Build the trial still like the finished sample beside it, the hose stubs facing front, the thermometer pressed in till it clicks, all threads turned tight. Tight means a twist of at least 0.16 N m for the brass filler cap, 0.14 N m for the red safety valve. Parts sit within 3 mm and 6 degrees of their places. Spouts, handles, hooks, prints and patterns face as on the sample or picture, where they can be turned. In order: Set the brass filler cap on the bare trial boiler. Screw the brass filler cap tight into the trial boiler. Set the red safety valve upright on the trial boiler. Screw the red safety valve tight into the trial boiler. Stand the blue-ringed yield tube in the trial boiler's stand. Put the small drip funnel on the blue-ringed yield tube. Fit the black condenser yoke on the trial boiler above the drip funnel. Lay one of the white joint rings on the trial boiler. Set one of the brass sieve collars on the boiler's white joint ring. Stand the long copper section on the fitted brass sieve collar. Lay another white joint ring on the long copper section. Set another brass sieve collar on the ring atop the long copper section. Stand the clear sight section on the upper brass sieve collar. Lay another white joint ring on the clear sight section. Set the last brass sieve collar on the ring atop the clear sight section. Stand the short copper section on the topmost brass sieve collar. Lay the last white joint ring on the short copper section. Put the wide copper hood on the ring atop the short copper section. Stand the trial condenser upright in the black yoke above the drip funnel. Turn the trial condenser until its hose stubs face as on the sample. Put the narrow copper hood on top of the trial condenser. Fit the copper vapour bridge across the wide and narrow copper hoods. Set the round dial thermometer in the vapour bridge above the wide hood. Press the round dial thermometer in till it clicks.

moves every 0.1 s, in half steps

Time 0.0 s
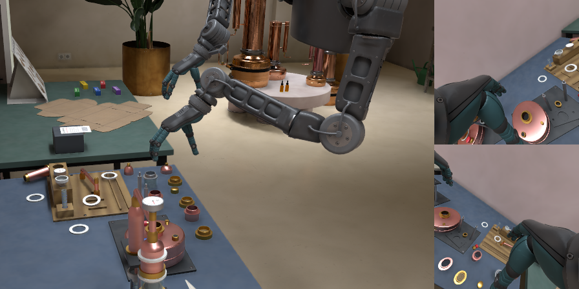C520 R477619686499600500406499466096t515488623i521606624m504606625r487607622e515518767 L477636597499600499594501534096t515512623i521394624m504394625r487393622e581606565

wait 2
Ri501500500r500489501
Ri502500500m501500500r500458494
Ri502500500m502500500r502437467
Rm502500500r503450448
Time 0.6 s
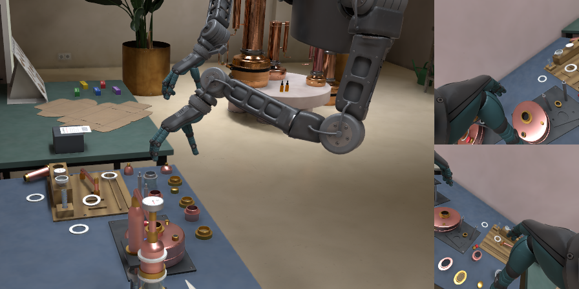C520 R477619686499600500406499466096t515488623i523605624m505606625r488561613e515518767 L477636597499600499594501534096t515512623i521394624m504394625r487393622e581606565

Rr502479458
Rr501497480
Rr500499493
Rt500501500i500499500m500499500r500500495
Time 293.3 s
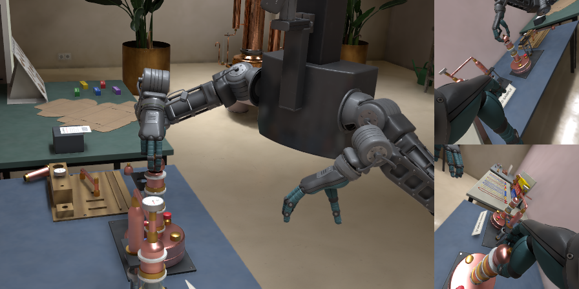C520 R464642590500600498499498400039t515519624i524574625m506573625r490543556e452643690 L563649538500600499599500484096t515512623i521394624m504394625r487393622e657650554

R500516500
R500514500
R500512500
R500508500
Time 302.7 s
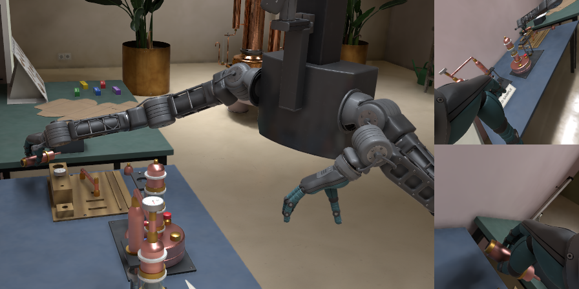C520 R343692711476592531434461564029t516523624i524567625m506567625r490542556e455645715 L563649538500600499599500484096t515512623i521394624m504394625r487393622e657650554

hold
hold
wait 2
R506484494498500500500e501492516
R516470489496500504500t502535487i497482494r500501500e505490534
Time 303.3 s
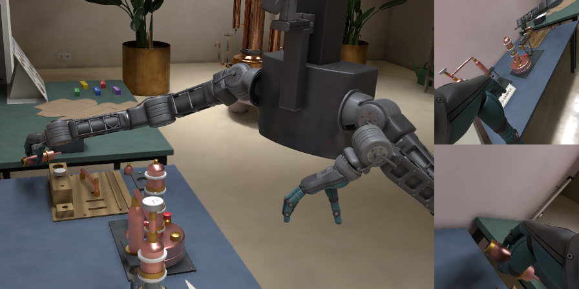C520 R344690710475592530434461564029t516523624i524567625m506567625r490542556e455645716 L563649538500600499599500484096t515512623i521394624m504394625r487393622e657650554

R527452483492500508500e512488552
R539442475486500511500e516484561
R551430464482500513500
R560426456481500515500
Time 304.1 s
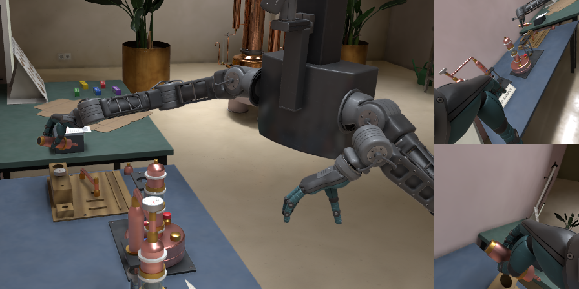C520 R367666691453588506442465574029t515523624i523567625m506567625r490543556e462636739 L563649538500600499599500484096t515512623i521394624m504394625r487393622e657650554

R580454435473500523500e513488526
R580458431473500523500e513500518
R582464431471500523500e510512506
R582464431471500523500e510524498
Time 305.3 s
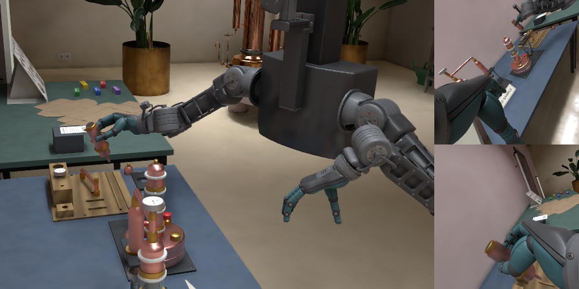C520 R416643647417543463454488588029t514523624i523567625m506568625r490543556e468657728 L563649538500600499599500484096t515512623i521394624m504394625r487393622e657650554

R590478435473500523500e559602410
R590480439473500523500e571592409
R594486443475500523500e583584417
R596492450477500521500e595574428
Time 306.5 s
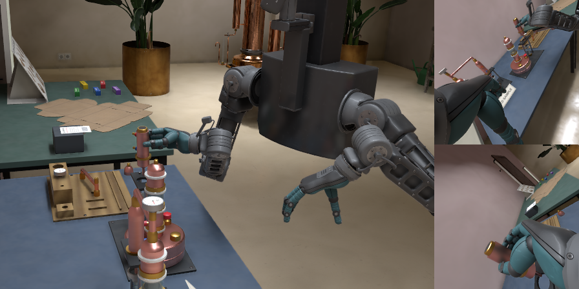C520 R452641629411507455455503589029t513523624i524566625m507568625r490543556e506688702 L563649538500600499599500484096t515512623i521394624m504394625r487393622e657650554

hold
R498508502496500500500e512502506
R498520502492500500500e526506511
R500530500490500500500e543508514
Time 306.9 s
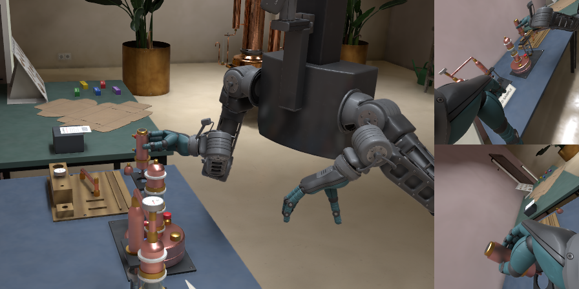C520 R452643630411506455455506589029t512523624i524566625m507568625r490543556e509688703 L563649538500600499599500484096t515512623i521394624m504394625r487393622e657650554

R500534500488500502500t506535487i497484495e549506514
R500530500e537504515
R500524500496500500500
R500516500498500500500
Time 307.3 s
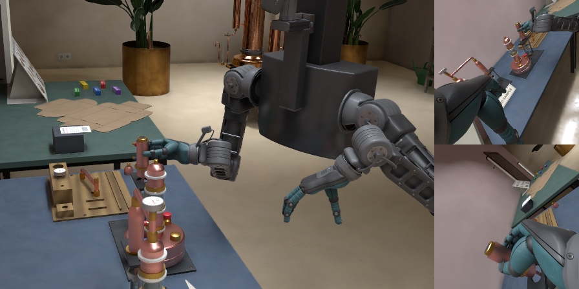C520 R452649630411503455455510589029t513523624i523566625m507568625r490543556e516689706 L563649538500600499599500484096t515512623i521394624m504394625r487393622e657650554

R498516500t507535487
R500514500e512500506
R500514500e518502503
R500512500e516500503
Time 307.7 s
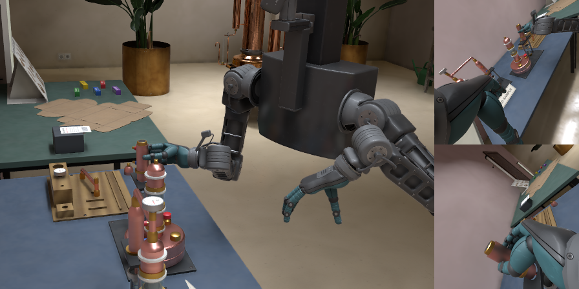C520 R452652630411502454455510589029t514523624i523567625m507568625r490543556e518689707 L563649538500600499599500484096t515512623i521394624m504394625r487393622e657650554

R500512500
hold
hold
hold
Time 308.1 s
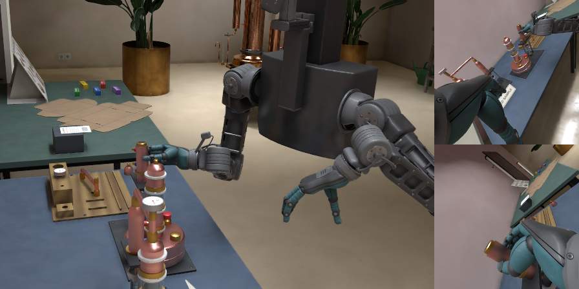C520 R452653630411502455455510589029t515523624i523567625m507568625r490543556e519689708 L563649538500600499599500484096t515512623i521394624m504394625r487393622e657650554

hold
R500492500500500502500
R498484500
R500478500502500504500
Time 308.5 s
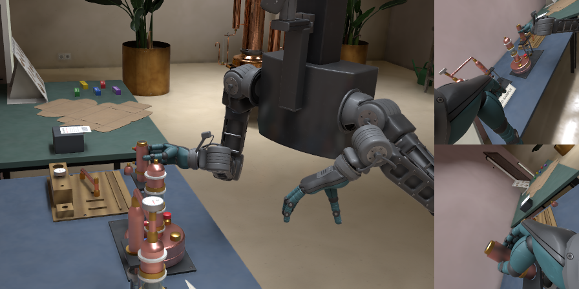C520 R452652630411502454455509589029t515523624i523567625m507568625r490543556e519689708 L563649538500600499599500484096t515512623i521394624m504394625r487393622e657650554

R500480500
R500486500
hold
R500498500500500502500
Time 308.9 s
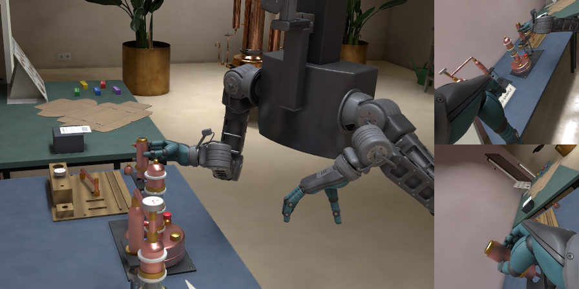C520 R452650630411501455455508589029t515523624i523567625m507568625r490543556e518689707 L563649538500600499599500484096t515512623i521394624m504394625r487393622e657650554

hold
hold
R500504498502500502500
R500510498502500504500
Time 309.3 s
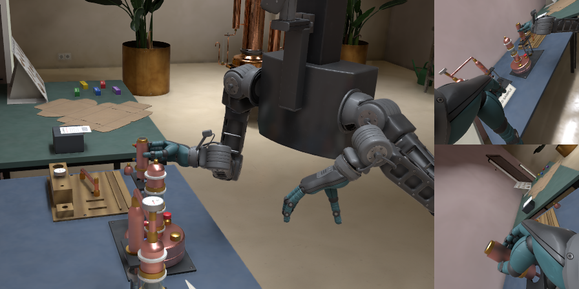C520 R452650629411500455455506589029t515523624i523567625m507568625r490543556e518689707 L563649538500600499599500484096t515512623i521394624m504394625r487393622e657650554

R500514498
R500514500
R500514500
R500512500
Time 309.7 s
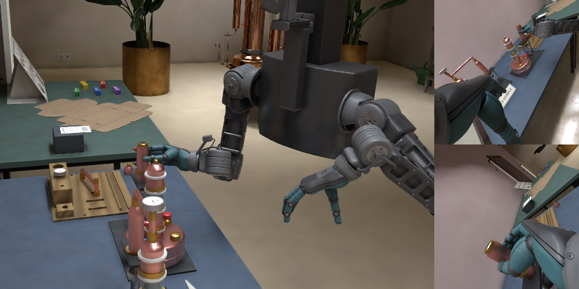C520 R452653629411500454454506589029t515523624i523567625m507568625r490543556e519689709 L563649538500600499599500484096t515512623i521394624m504394625r487393622e657650554

hold
hold
hold
R500506500
R500512500
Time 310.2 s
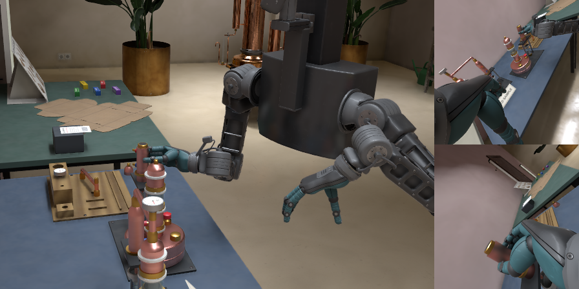C520 R452654629411499454455506589029t515523624i523567625m507568625r490543556e519689709 L563649538500600499599500484096t515512623i521394624m504394625r487393622e657650554

R500518500
R500518500
R500518500
R500514500
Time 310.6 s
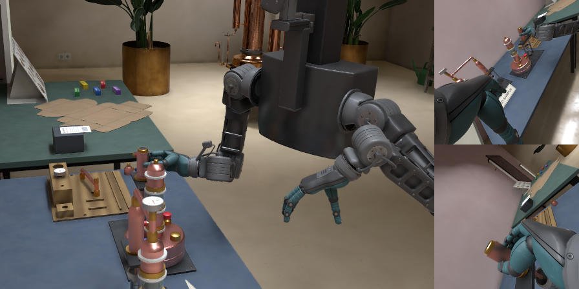C520 R452658629411499454454506589029t515523624i523567625m507568625r490543556e519689711 L563649538500600499599500484096t515512623i521394624m504394625r487393622e657650554

R498508500
hold
hold
R500500500
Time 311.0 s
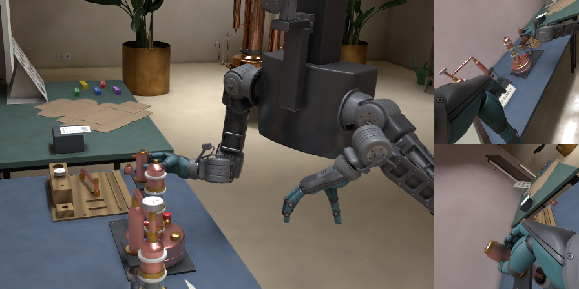C520 R452659629411499454454506589029t515523624i523567625m507568625r490543556e520689711 L563649538500600499599500484096t515512623i521394624m504394625r487393622e657650554

R500502500t504527491i499487496m499486494
Rt501509498i500495499m499495498
Rt500499500i500501500m500501500
Rt500497500i499504500m500503500
Rt500496500i499505500m500505500
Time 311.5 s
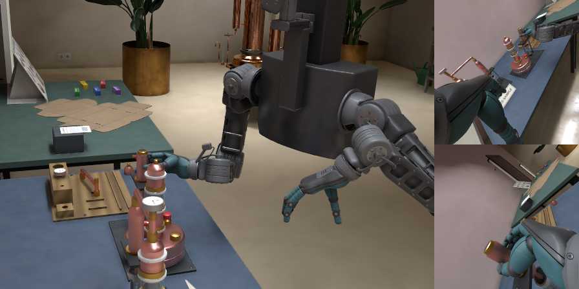C520 R452659629411499454454506589035t515520624i523570626m507570625r490543556e520689711 L563649538500600499599500484096t515512623i521394624m504394625r487393622e657650554

Rt500488500i500515500m500515500r500498504
Rt500490500i500512500m500512501r500499505
Rt500494500m500507500r500499506
Rt500499500i500502500r500499506
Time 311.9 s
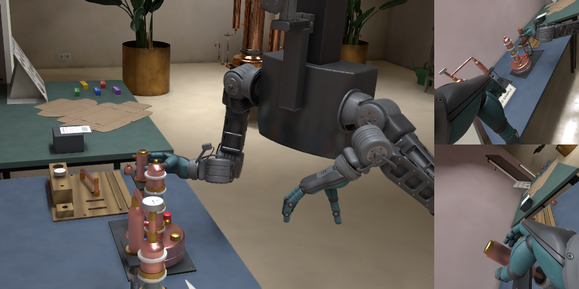C520 R452659629411500454454506589057t515510624i523582626m507582625r490541562e520689711 L563649538500600499599500484096t515512623i521394624m504394625r487393622e657650554

Rt500501500
Rr500499503
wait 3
R502500500
R508498502
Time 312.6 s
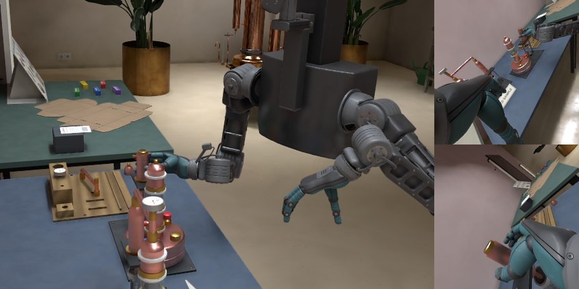C520 R452659629411499454454506589057t515511624i523583626m507582625r490540566e520689711 L563649538500600499599500484096t515512623i521394624m504394625r487393622e657650554

R514498503
R522500507e504500508
R528500509e506498512
R526498509
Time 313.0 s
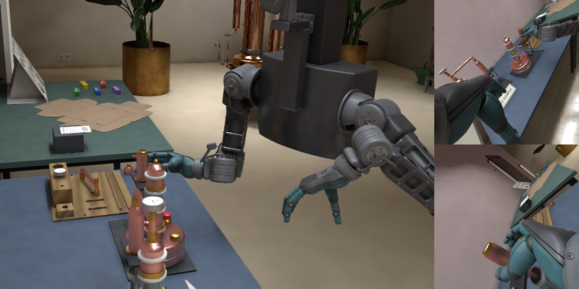C520 R456659631411500454454506589057t515511624i523583626m507582625r490540566e521689713 L563649538500600499599500484096t515512623i521394624m504394625r487393622e657650554

R520498507
R510500504
hold
hold
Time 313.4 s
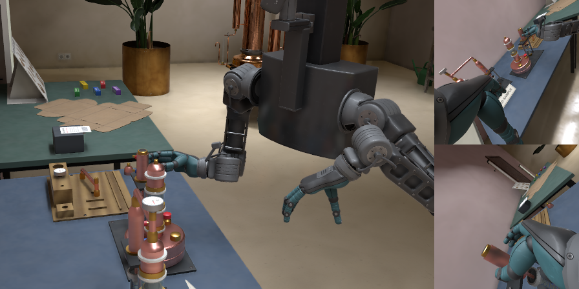C520 R459659632411500454454506589057t515511624i523583626m507582625r490540566e522688714 L563649538500600499599500484096t515512623i521394624m504394625r487393622e657650554

hold
R500494500e498494500 L500492500e500494500
R500480500e500482500 L500480500e500480500
R500466500e500466500 L500466500e500466500
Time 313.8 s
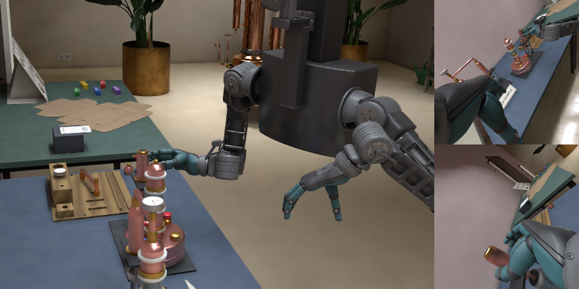C520 R459656632411499454454506589057t515511624i523583626m507582625r490540566e522687714 L563646538500600499599500484096t515512623i521394624m504394625r487393622e657649553

R500454500e500458498 L500456500e500456498
R500446500e500456496 L500444500e498450494
R500448500e500456496 L500448500e498452496
R500454500e500456498 L500454498e500456500
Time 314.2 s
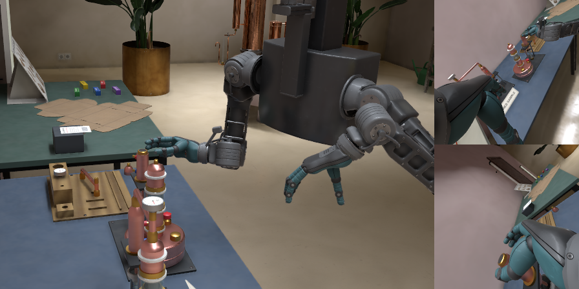C520 R459646631411500454455506589057t515511624i523583626m507582625r490540566e522678713 L563635538500600499599500484096t515512623i521394624m504394625r487393622e657639553

R500458500e500456500 L500460500e500458502
R500456500e500456498 L500456500e500456500
R500454500e500456498 L500456500e500456500
R500456500e500456500 L500456500e500456500
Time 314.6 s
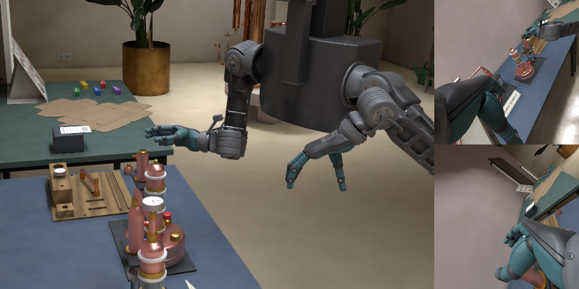C520 R459636631411500454455506589057t515511624i523583626m507582625r490540566e522669713 L563626538500600499599500484096t515512623i521394624m504394625r487393622e657630553

R500458500e500456500 L500458500e500456500
R500458500e500456500 L500458500e500456500
R500458500e500456500 L500458500e500458502
R500460500e500456500 L500460500e500458502
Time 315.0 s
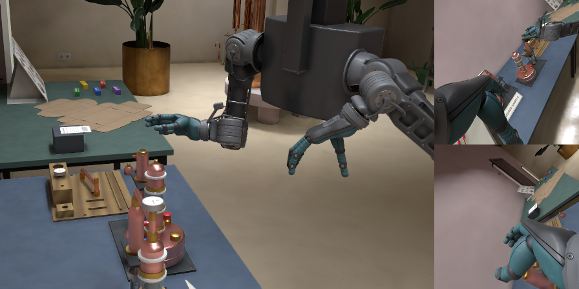C520 R459628631411499454455506589057t515511624i523583626m507582625r490540566e522660713 L563617538500600499599500484096t515512623i521394624m504394625r487393622e657621553

R500466500e500456504 L500466500e502462504
R500478500e500464504 L500478500e502472506
L500490500
hold
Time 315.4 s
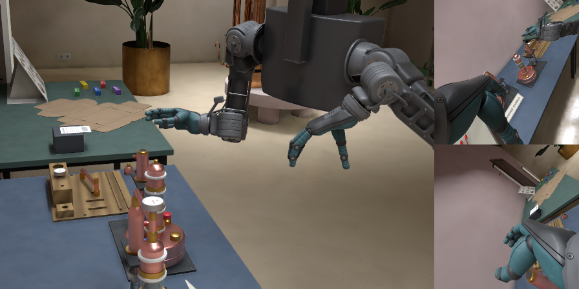C520 R459624631411499454454506589057t515511624i523583626m507582625r490540566e522653714 L563614538500600499599500484096t515512623i521394624m504394625r487393622e657615554

hold
hold
R500498500
R498500498t500502500m500499500
R490506494502494498500t500508500i500496500m500496500r500500499
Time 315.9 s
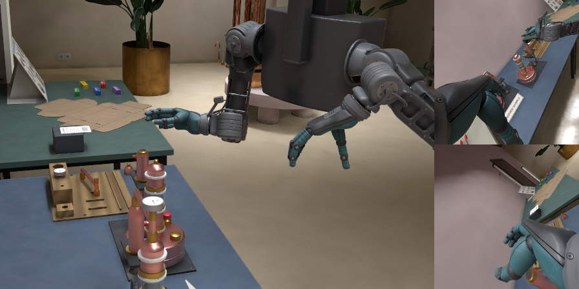C520 R459624631411500454454506589055t515512624i523582626m507582625r490540566e522654714 L563614538500600499599500484096t515512623i521394624m504394625r487393622e657615554

R475512485504486494500t500502500i500499500m500499500r500500501
R455518472506476490500t500499500i500499500r500500501
R438520458508466488500
R434518454511458486500e441484528
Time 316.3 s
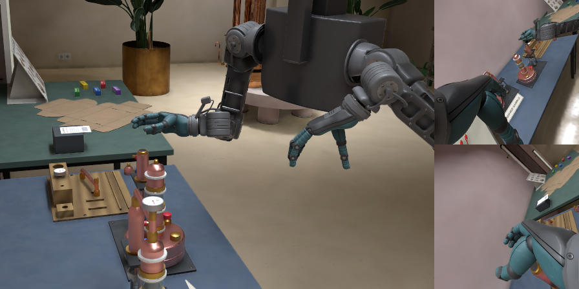C520 R449628624422508439439506579053t515513624i523581626m507581625r490540566e517653716 L563614538500600499599500484096t515512623i521394624m504394625r487393622e657615554

R438514458515452485500e433476540
R447510464517450485500e430468549
R455506470517448485500e426460555
R463502475520446487500e420448559
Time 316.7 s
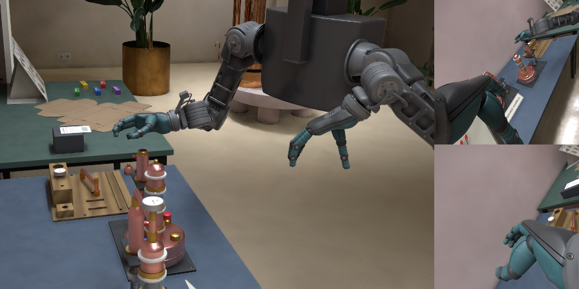C520 R440631616449524417416505554053t515513624i523581626m507581625r490540566e503647725 L563614538500600499599500484096t515512623i521394624m504394625r487393622e657615554

R467500479522446489500e414436561
R473500485522448491500e410420561
R478500487522448493500e408406559
R482500491524448495500e410392555
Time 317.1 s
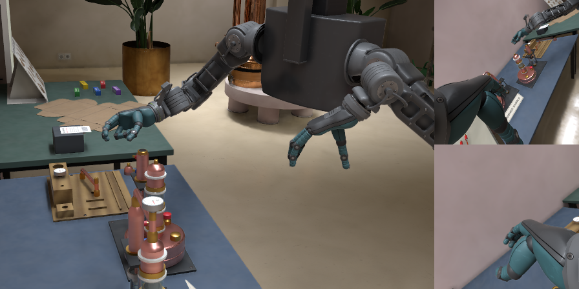C520 R436632612483539410402505520053t515513624i523581626m507581625r490540566e485631737 L563614538500600499599500484096t515512623i521394624m504394625r487393622e657615554

R486500493524448497500e414380545
R490500494524448499500e417368535
R492500496522448501500
R494500498522448503500
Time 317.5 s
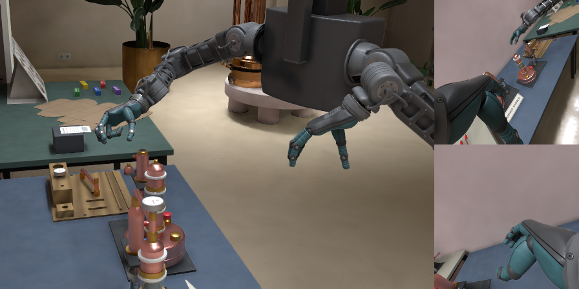C520 R435632611515554417401504484053t515513624i523581626m507581625r490540566e469606744 L563614538500600499599500484096t515512623i521394624m504394625r487393622e657615554

R496500500522450505500
R498500502520452505500
R500500504518456507500
R502500504516456509500
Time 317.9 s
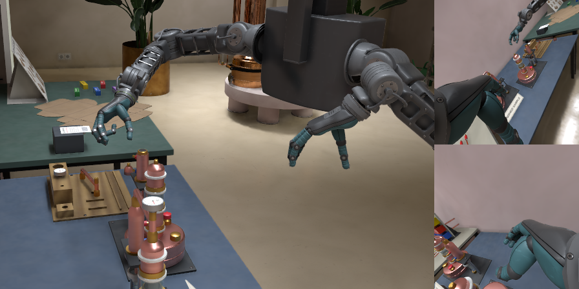C520 R435633612536566434411503454053t515513624i523581626m507581625r490540566e461589743 L563614538500600499599500484096t515512623i521394624m504394625r487393622e657615554

R504502504518454511500
R508502504516452511500
R512500504516448513500
R514502505515446517500
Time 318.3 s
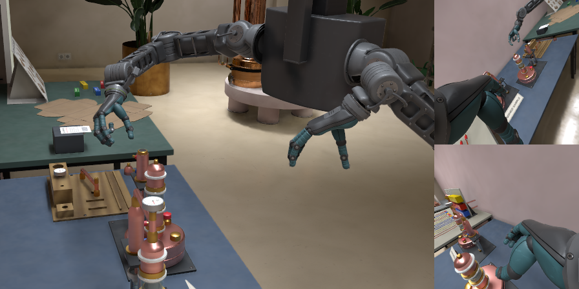C520 R437633614549576458432503427053t515513624i523581626m507581625r490540566e459591739 L563614538500600499599500484096t515512623i521394624m504394625r487393622e657615554

R514500507513446520500
R514502509511448520500
R516504509511448520500
R516506511509448522500
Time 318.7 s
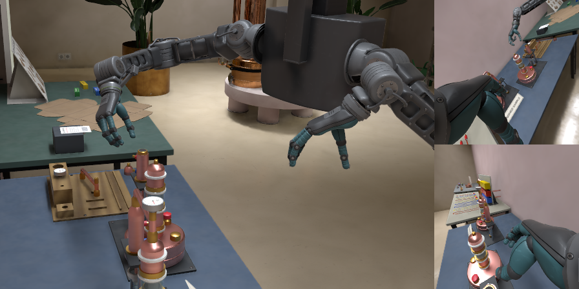C520 R440634617549585483462503407053t515513624i523581626m507581625r490540566e457597733 L563614538500600499599500484096t515512623i521394624m504394625r487393622e657615554

R516506511507448524500
R518506513505448524500
R518506513503448522500
R519506515499448522500
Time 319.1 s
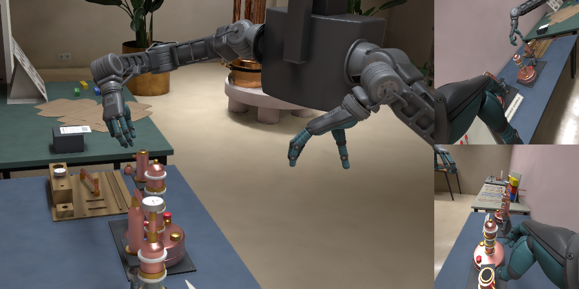C520 R443636621537593501498502400053t515513624i523581626m507581625r490540566e456600728 L563614538500600499599500484096t515512623i521394624m504394625r487393622e657615554

R521508515497448522500
R521508517497450522500
R521508517495450522500e496496494
R519510517493448522500
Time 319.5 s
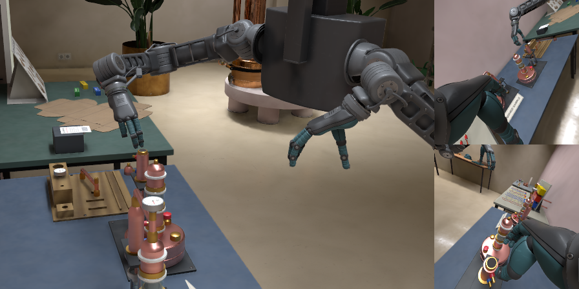C520 R447638624520598508533501406053t515513624i523581626m507581625r490540566e455601726 L563614538500600499599500484096t515512623i521394624m504394625r487393622e657615554

R519510517491448520500
R519510515489450518500
R517510515487452516500
R513510514487458514500
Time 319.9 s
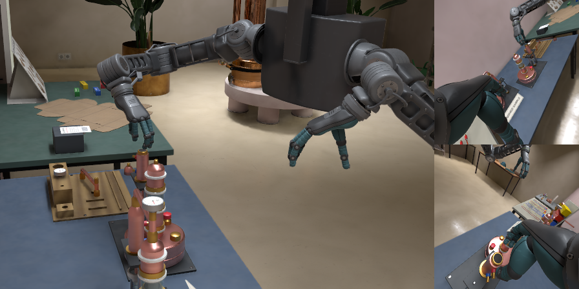C520 R450640627504600504564501423053t515513624i523581626m507581625r490540566e455601726 L563614538500600499599500484096t515512623i521394624m504394625r487393622e657615554

R508508512490466510500
R506506506494478506500
hold
hold
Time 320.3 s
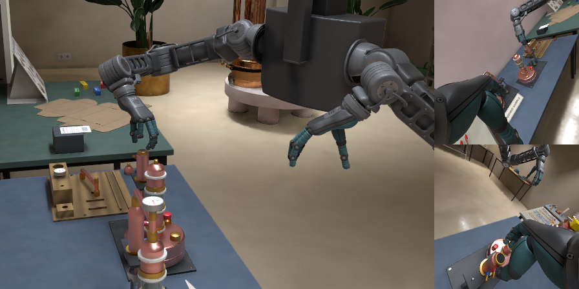C520 R451641628500600501574501432053t515513624i523581626m507581625r490540566e455602727 L563614538500600499599500484096t515512623i521394624m504394625r487393622e657615554

R500500500500500500500
hold
R500504500500506500500
R500512500500514500500
R498524502500518500500
R498536502500518500500t500501500i500499500m500499500
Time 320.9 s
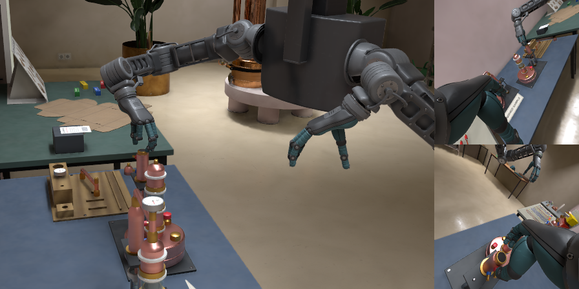C520 R451643628500600501568501427053t515513624i523581626m507581625r490540566e456601729 L563614538500600499599500484096t515512623i521394624m504394625r487393622e657615554

R500536500500514500500t500504500i500498500m500498500
R502530500t501512498i500494499m499494499r500500498
R500518500t500506500i500497500m500497500r500500499
R500508500t501513498i500493499m500493499r500500497
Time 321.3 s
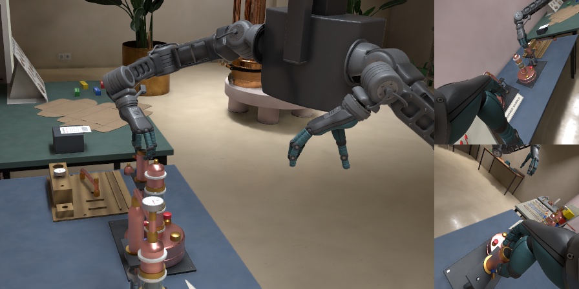C520 R451650629500600501564501423041t516521624i523576625m506577625r490540565e457602730 L563614538500600499599500484096t515512623i521394624m504394625r487393622e657615554

Rt499494501i500502500m500501501r500500501
Rt499497501i500499500m500500501
Ri500496501m500496501
Ri500496500m500495500
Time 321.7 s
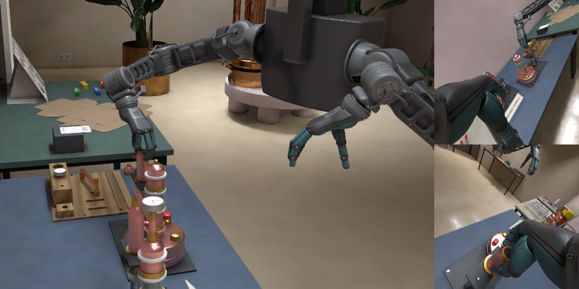C520 R451650629500600501564501423040t515519625i523574625m506575626r490540566e457602730 L563614538500600499599500484096t515512623i521394624m504394625r487393622e657615554

Ri500495500m500494500
Ri500494500m500494500
hold
Ri500494500m500501500
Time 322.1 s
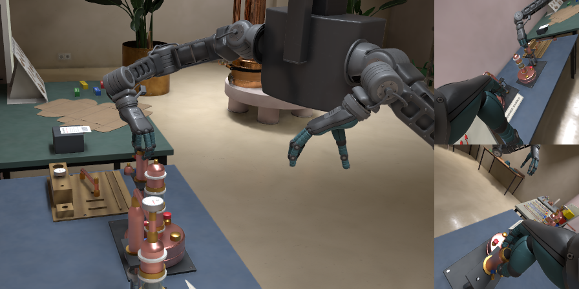C520 R451650628500600501564501423033t515520625i523568626m506568626r490540566e457602730 L563614538500600499599500484096t515512623i521394624m504394625r487393622e657615554

Rt501507499i500497499m500497499
Rt501517496i499493497m500492497r500500498
Rt502520495i499492497m500490496r500500497
Rt501517496r500500497
